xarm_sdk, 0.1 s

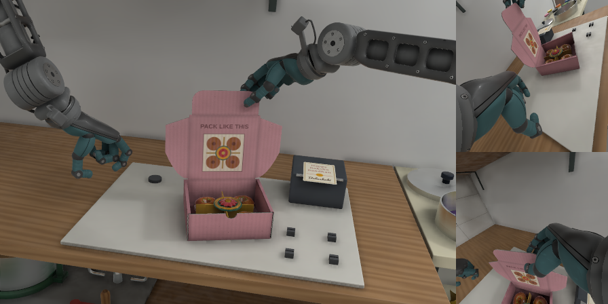R 188 84 250, -25 64 -72, 93 37 1, 22, tips 15 28 124, 24 65 125, 6 65 125, -10 40 66. L 35 331 100, 1 0 -100, -83 56 -1, 26, tips 16 -18 107, 16 -75 108, 6 -44 74, -10 -40 66. Base. Camera -695 -104 497, 90 23 -38, 27 -96 5
right.set_servo_cartesian([188.3, 84.0, 249.9, 178.8, -43.7, 112.7])
right.set_gripper_position(196)
right.move_thumb(14.8, 27.9, 123.9)
right.move_index(24.1, 65.3, 125.4)
right.move_middle(6.1, 64.8, 125.3)
right.move_ring(-10.0, 39.8, 65.7)
left.set_servo_cartesian([34.7, 331.4, 100.1, -179.4, 0.4, -123.8])
left.set_gripper_position(232)
left.move_thumb(16.1, -18.1, 106.6)
left.move_index(16.2, -75.1, 108.1)
left.move_middle(6.1, -43.6, 73.9)
left.move_ring(-9.9, -40.2, 65.7)
base.move(0.0, 0.0, 0.0)

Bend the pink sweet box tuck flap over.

right.set_servo_cartesian([188.1, 83.7, 250.2, 178.8, -43.7, 112.6])
right.set_gripper_position(140)
right.move_thumb(14.8, 30.8, 123.9)
right.move_index(24.1, 60.4, 125.4)
right.move_middle(6.1, 59.9, 125.2)
right.move_ring(-10.0, 39.7, 65.0)
left.set_servo_cartesian([34.7, 331.4, 100.2, -179.4, 0.5, -123.7])
left.set_gripper_position(233)
left.move_thumb(16.6, -18.7, 106.6)
left.move_index(16.2, -75.0, 108.1)
left.move_middle(6.1, -43.5, 73.6)
left.move_ring(-9.9, -40.4, 65.8)
base.move(0.0, -0.2, 0.0)
